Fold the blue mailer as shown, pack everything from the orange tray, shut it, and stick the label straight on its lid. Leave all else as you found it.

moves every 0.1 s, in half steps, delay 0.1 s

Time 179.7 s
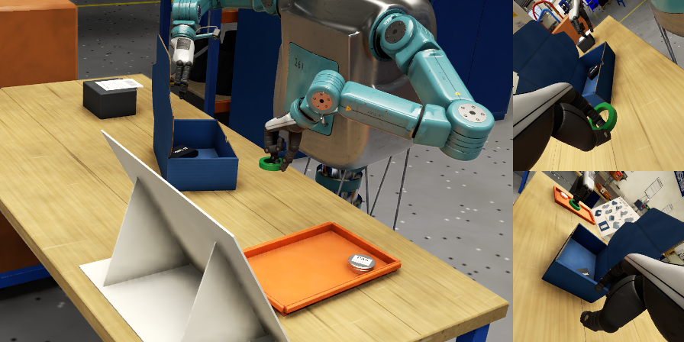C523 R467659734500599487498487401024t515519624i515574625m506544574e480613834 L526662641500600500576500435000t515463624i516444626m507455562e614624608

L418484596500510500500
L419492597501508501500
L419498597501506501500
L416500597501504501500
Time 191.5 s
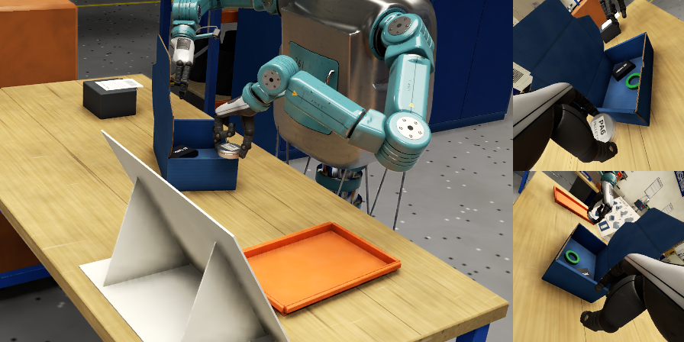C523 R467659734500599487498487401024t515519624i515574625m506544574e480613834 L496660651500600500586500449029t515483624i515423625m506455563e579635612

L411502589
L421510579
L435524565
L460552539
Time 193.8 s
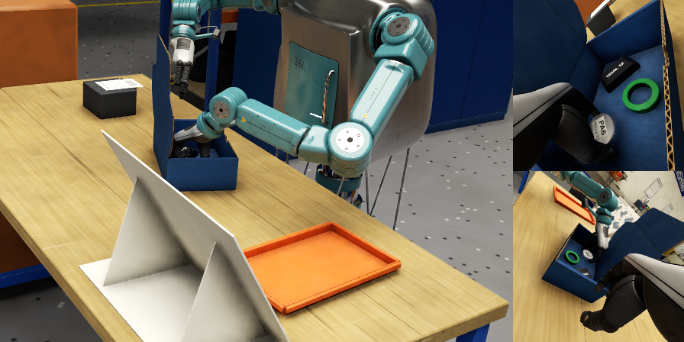C523 R467659734500599487498487401024t515519624i515574625m506544574e480613834 L478686669499600500585501448034t514487624i515420625m506455563e563647627

Lm500501507
Lt501501500m500500506
Lm500500504
Lm500500503
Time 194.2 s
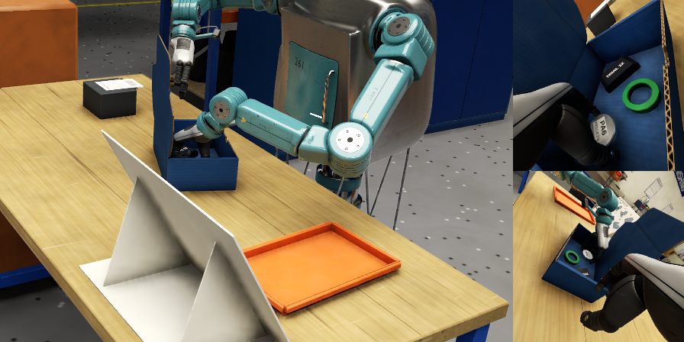C523 R467659734500599487498487401024t515519624i515574625m506544574e480613834 L478686669499600500585501448039t515490624i515416625m506457571e563647627

hold
hold
L500480500
L500458500
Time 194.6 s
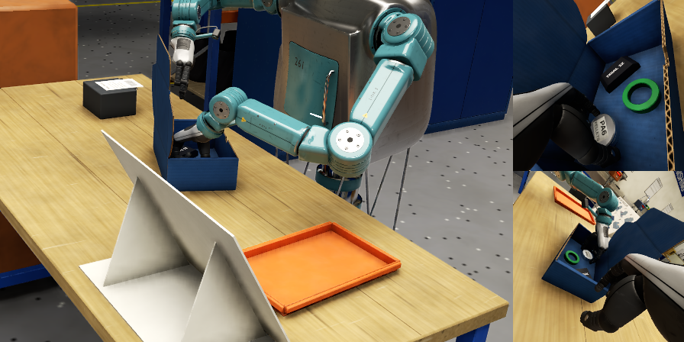C523 R467659734500599487498487401024t515519624i515574625m506544574e480613834 L478686670499600500585500448039t515491624i515416625m506457574e563647627

L500434500e482472481
L500418500
L502414493499504499500
L507422485499512499500
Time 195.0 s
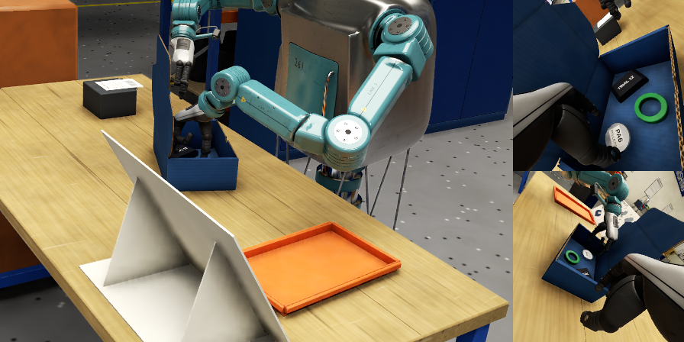C523 R467659734500599487498487401024t515519624i515574625m506544574e480613835 L478671669499600500585501448039t515491624i515416625m506457574e560642624

L516446462499528501500
L525470442499542504500
L531482426497554506500
L534478420496560504500
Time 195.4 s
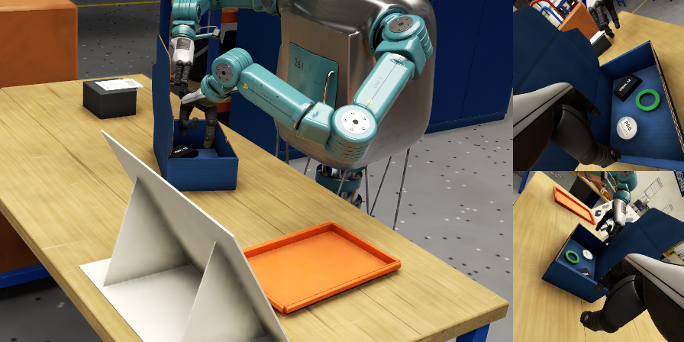C523 R467659734500599487498487401024t515519624i515574625m506544574e480613835 L482661660497600499571501430039t515491624i515416625m506457574e561636619

L534460417496562504500
L533442419496560504500
L528444434496550504500
L521456452497536503500
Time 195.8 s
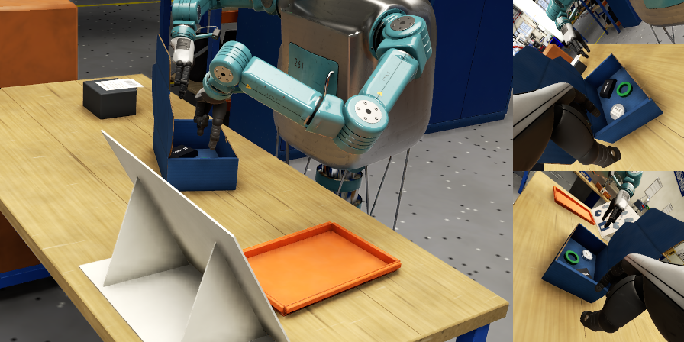C523 R467659734500599487498487401024t515519624i515574625m506544574e480613835 L488652644493600498535501407039t515491624i515416625m506457574e563628613

L512474475499520501500
L503490492
hold
hold
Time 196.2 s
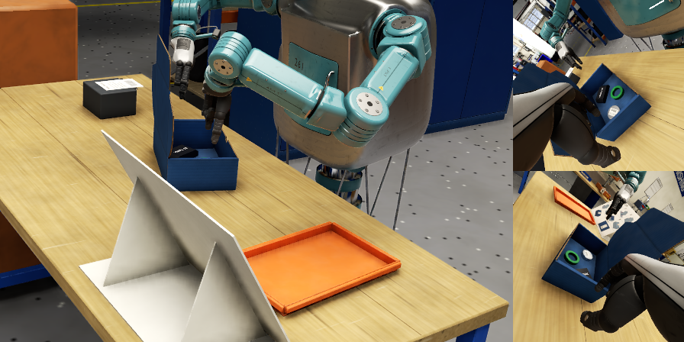C523 R467659734500599487498487401024t515519624i515574625m506544574e480613835 L490647639491600498523501403039t515491624i515416625m506457574e563624612

hold
R500494500 L500496500
R500480500e501482501 L500480500e496494513
R501462501e504468501 L501462501e494484523
R501450501e507462502 L501450501499500501500e492470527
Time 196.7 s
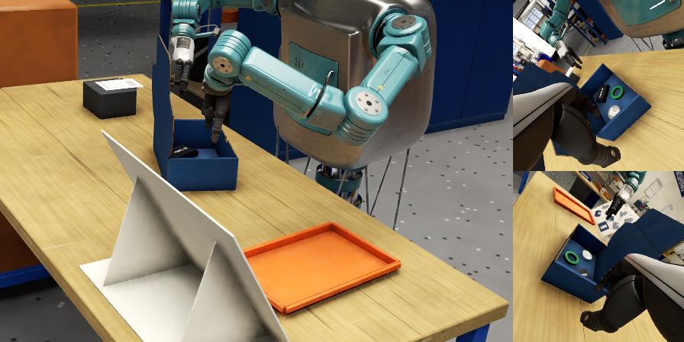C523 R467657734500599487498487401024t515519624i515574625m506544574e480611835 L490646639491600498524500403039t515491624i515416625m506457574e562623613

R501450501e506466500 L501450501e492464524
R499454499e504468499 L499454499e494464523
R499466499e506474497 L499468499e495468521
L500486500501500499500e495484515
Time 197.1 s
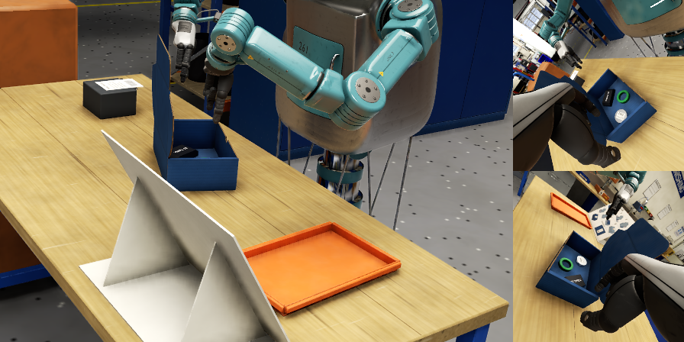C523 R467647734500599487498487401024t515519624i515574625m506544574e481604834 L490635639491600498524500403039t515491624i515416625m506457574e560616618

Le497498508
hold
hold
L500498500
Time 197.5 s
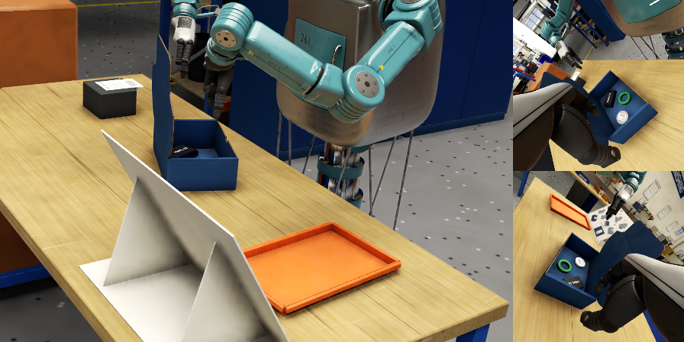C523 R467645734500599487498487401024t515519624i515574625m506544574e481602834 L490634639492600498524501403039t515491624i515416625m506457574e560615620

hold
hold
R499500499 L501500499 B500501498
R497500497500498500500 L503500497500498500500 B500502496
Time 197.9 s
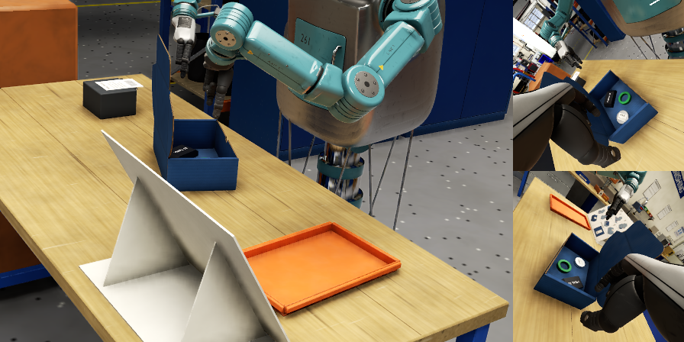C523 R467645734500599487498487401024t515519624i515574625m506544574e481602834 L490634639491600498524500403039t515491624i515416625m506457574e560615620

R494500494500496500500 L504500496 B499503493
R492500491500496500500 L506500494500496500500 B499505491
R490498490500496500500 L507498496500494500500 B499506489
R492498489500494500500 L510498493500494500500 B498507487
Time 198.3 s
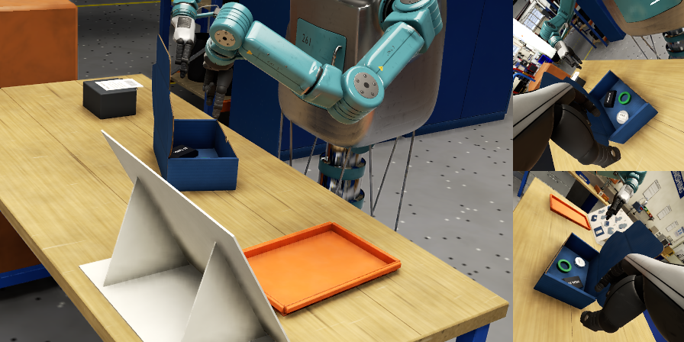C523 R467645734500599487498487401024t515519624i515574625m506544574e483605833 L490634639491600498523500403039t515491624i515416625m506457574e560615619

R490500487500494500500 L511500491500494500500 B498507485
R488500486500494500500 L513500493500494500500 B498508484
R485500483500492500500 L511500491500492500500 B498510482
R485500481500492500500 L512500490500490500500 B498511480
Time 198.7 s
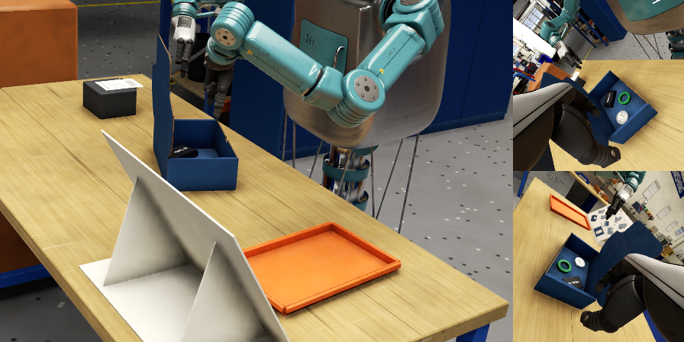C523 R467645734500599487498487401024t515519624i515574625m506544574e488610831 L491634639491600498523500403039t515491624i515416625m506457574e560616616

R485498481500492500500 L515500489500490500500 B498511479
R484500481500490500500 L515500489500492500500 B498511478
R483500480500490500500 L515500489500490500500 B497511477
R484500479500490500500 L516500487500490500500 B497512477
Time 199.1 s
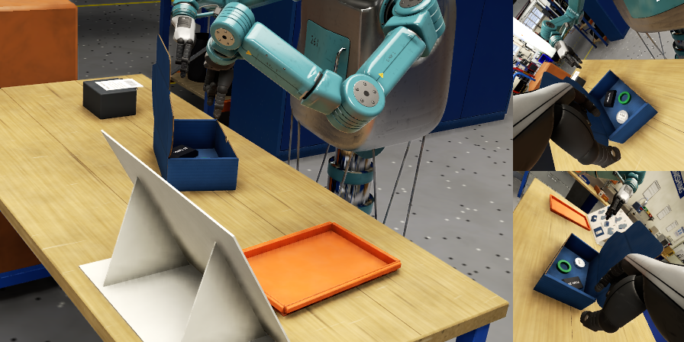C523 R467645734500599487498487401024t515519624i515574625m506544574e494615827 L491634639491600498524500403039t515491624i515416625m506457574e559617612

R483500479502490501500 L517500488500490500500 B498512477
R483500480502490501500 L516500489500490500500 B498512476
R481500479500490500500 L514500488500490500500 B498512476
R482500480500490500500 L515500489500490500500 B497512477
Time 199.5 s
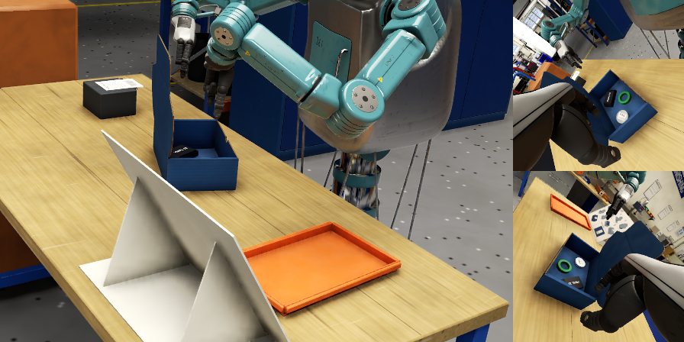C523 R467645734500599487498487401024t515519624i515574625m506544574e500619823 L490634639491600498524500403039t515491624i515416625m506457574e559618607

R484500480499490502500 L517500489500492500500 B497512478
R486500481499492502500 L514500490500492500500 B498511479
R484500483500492500500 L512500491500492500500 B498510480
R483500485500492500500 L511500490501492498500 B498509481
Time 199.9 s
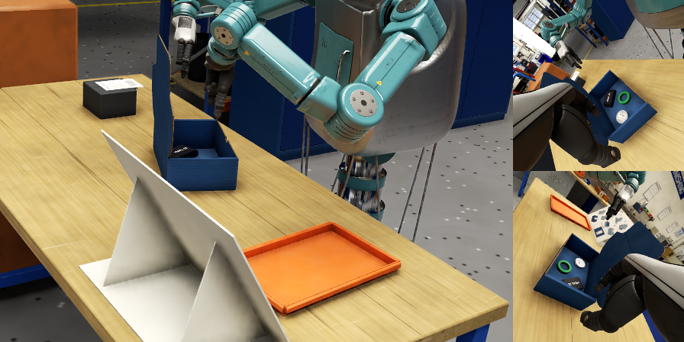C523 R467645734500599487498487401024t515519624i515574625m506544574e506621818 L491633639491600498524500403039t515491624i515416625m506457574e558619603

R488500484500492500500 L512500491500492500500 B498509483
R490500485500494500500 L511500492500492500500 B498508485
R489500487500496500500 L508500493500494500500 B498507486
R490500493500496500500 L507500495500496500500 B499506488
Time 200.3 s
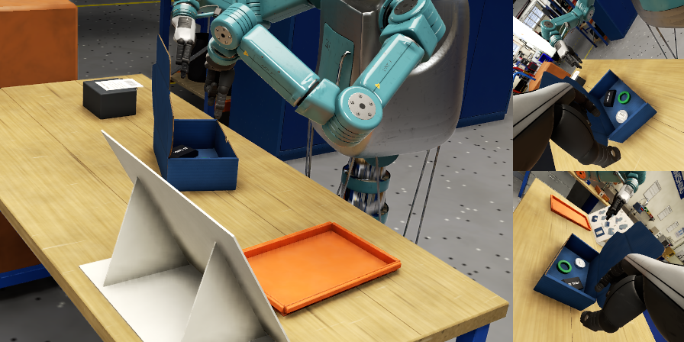C523 R467645733500599487498487401024t515519624i515574625m506544574e509622814 L491634638491600498524500403039t515491624i515416625m506457574e557619599

R492500494500496500500 L506500496500496500500 B499505491
R495500493500496500500 L504500496 B499504493
B500502495
R498500499 B500501498
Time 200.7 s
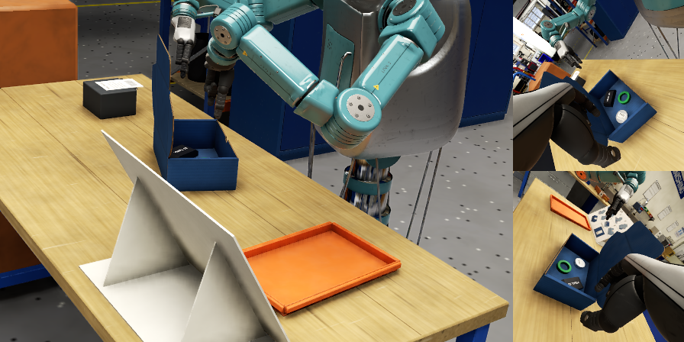C523 R467645733500599487498487401024t515519624i515574625m506544574e511622812 L491633638491600498524500403039t515491624i515416625m506457574e556620597

hold
hold
hold
L500500500
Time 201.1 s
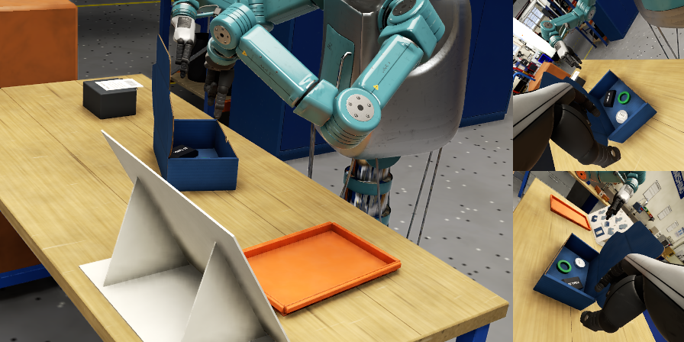C523 R467645733500599487498487401024t515519624i515574625m506544574e512622812 L491633639491600498524500403039t515491624i515416625m506457574e556620597

R500500500
hold
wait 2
R499496497497490505500t500502500i500497500 L497498501501510507500t500497500i500504500
R496492494496480513500t500508500i500495500 L495498502500520513500t500491500i500509500
